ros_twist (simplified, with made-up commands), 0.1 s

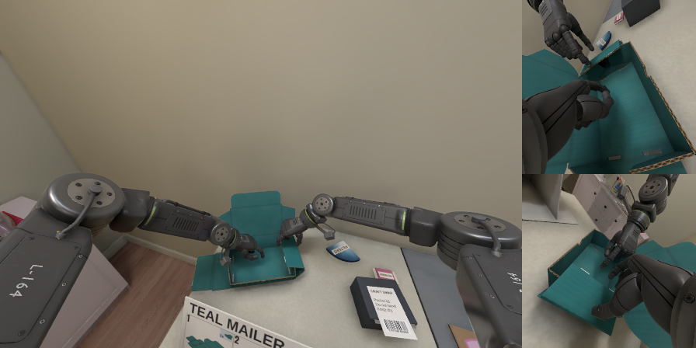R 509 -141 898, 0 8 -100, 3 100 8, 37, tips 13 5 105, 12 72 105, 5 36 62, -8 34 55, -18 33 50. L 493 2 855, -5 5 -100, -32 95 6, 0, tips 28 -66 79, 24 -91 102, 5 -34 54, -8 -32 49, -19 -32 46. Base. Camera 144 -10 1450, 83 -8 -56, -10 -100 0

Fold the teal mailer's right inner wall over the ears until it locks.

right_twist: {linear: {x: 0.007, y: -0.064, z: -0.009}, angular: {x: 0.33, y: -0.04, z: 0.11}}
right_gripper: {position: 0.029}
right_thumb: {thumb_x: 0.000, thumb_y: 0.091, thumb_z: 0.000}
right_index: {index_x: 0.010, index_y: -0.084, index_z: 0.000}
right_middle: {middle_x: 0.000, middle_y: 0.000, middle_z: 0.000}
right_ring: {ring_x: 0.000, ring_y: 0.000, ring_z: 0.000}
right_little: {little_x: 0.000, little_y: 0.000, little_z: 0.000}
left_twist: {linear: {x: -0.008, y: 0.026, z: 0.031}, angular: {x: -0.11, y: 0.17, z: 0.63}}
left_gripper: {position: 0.000}
left_thumb: {thumb_x: 0.000, thumb_y: 0.000, thumb_z: 0.000}
left_index: {index_x: 0.000, index_y: 0.000, index_z: 0.000}
left_middle: {middle_x: 0.000, middle_y: 0.000, middle_z: 0.000}
left_ring: {ring_x: 0.000, ring_y: 0.000, ring_z: 0.000}
left_little: {little_x: 0.000, little_y: 0.000, little_z: 0.000}
cmd_vel: {linear: {x: 0.000, y: 0.000}, angular: {z: 0.00}}
